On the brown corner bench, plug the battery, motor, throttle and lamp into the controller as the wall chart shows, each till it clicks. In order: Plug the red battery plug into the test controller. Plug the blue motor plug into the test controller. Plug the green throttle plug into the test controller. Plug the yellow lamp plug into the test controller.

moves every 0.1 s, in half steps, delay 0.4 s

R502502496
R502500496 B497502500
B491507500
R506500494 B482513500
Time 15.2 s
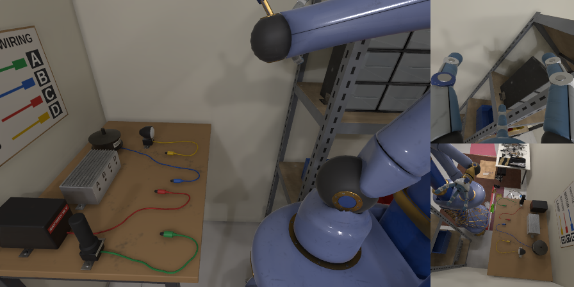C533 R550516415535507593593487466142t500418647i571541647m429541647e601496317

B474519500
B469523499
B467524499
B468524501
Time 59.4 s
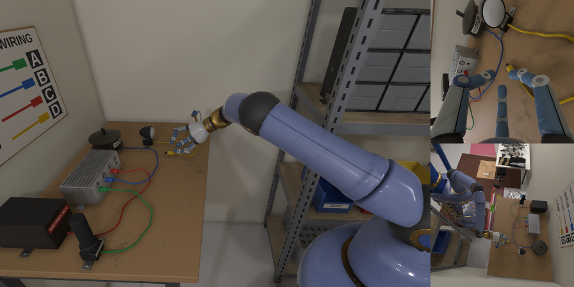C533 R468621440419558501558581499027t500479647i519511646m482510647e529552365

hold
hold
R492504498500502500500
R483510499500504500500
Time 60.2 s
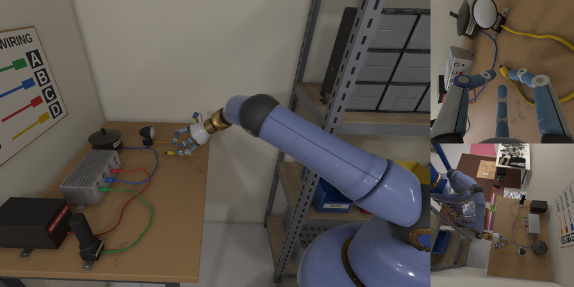C533 R468624441419559503559581498027t500479647i519511646m482510647e529554366

R490518499t500505500i496498500m504498500
R497514499t500505500m504498500
R500510500i496498500m503498500
R500510500t500503499i496499499m504498499
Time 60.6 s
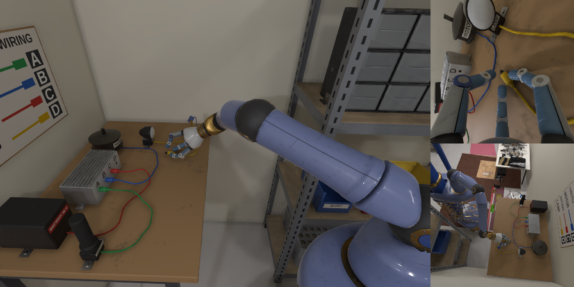C533 R462628441420559508559581494027t500479647i519511646m482510647e527556364

Rt500506497i493498497m508497496
Rt500501500i498501501m501501500
R499506498t500498501i498503501m501502501
R499504498t500498501m501502500e494504494
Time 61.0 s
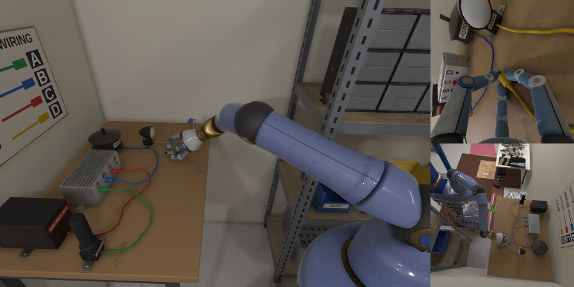C533 R461630441420559509558581494017t500484647i515507646m485507647e527557364

R499498498m501502500
R500490500t500502500i499503500
R501482502i496500499m504500499
R501480502t500504498i492496496m509496496
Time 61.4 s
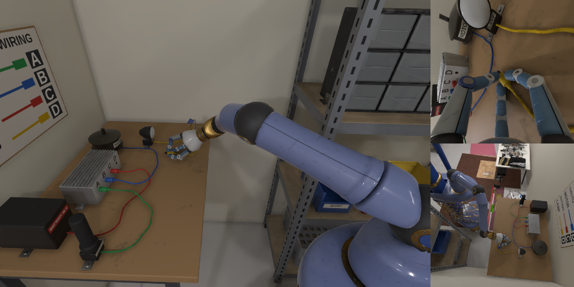C533 R461630441420559509558581494015t500485646i515505646m486506647e527557364

R500488500t500507497i487493494m512494494
Rt500507496i487494493m513494493
hold
Rt500503498
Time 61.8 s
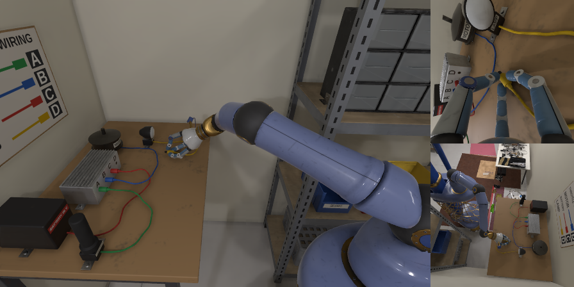C533 R461628441420559509559581494015t500487646i514508647m486507647e526557363

R499500498
R489488490
R478474478500498500500
R460466461
R446466446501496497500m513497494
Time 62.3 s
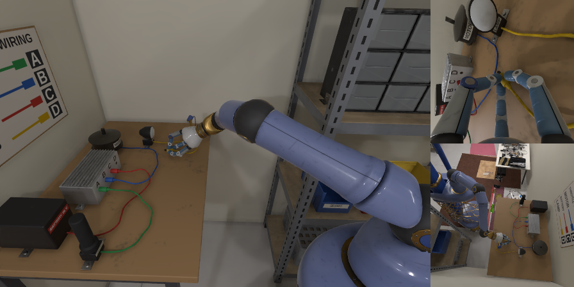C533 R461626441420559509559581494010t500491644i513505646m487505646e526555363

R435476432501494497500e476478449
R429486428501494497500i487497494e475488447
R423498430499496498500e477500453
R421504435499496498500
